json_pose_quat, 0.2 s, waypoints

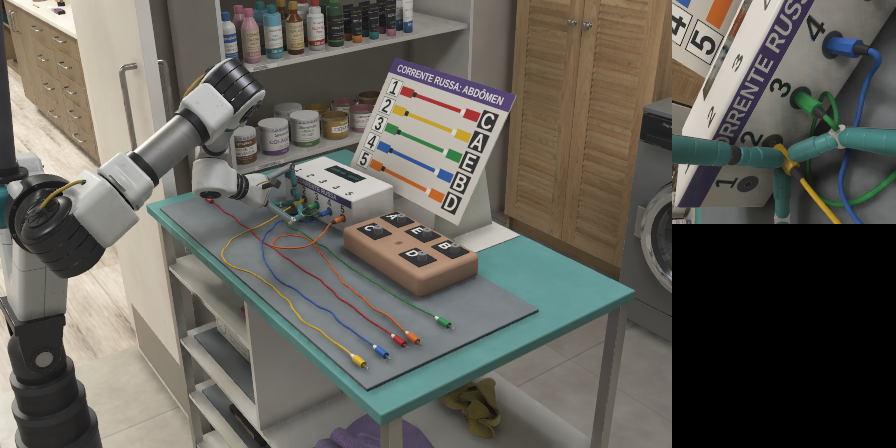R 704 118 33, 87 7 -49, -48 -4 -87, 7, tips 0 -7 162, 10 5 166, -11 5 166. Base. Camera -175 -1384 832, 49 75 -44, 83 -56 -4
{"arm": {"position": [0.704, 0.118, 0.033], "rotation": [0.373, -0.635, 0.582, -0.344], "gripper": 0.007, "thumb": [0.000, -0.007, 0.162], "index": [0.010, 0.005, 0.166], "middle": [-0.011, 0.005, 0.166]}, "base": [0.000, 0.000, 0.000]}

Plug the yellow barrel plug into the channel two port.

{"arm": {"position": [0.711, 0.118, 0.042], "rotation": [0.416, -0.609, 0.560, -0.379], "gripper": 0.000, "thumb": [0.000, -0.005, 0.162], "index": [-0.003, -0.002, 0.159], "middle": [0.003, -0.002, 0.159]}}
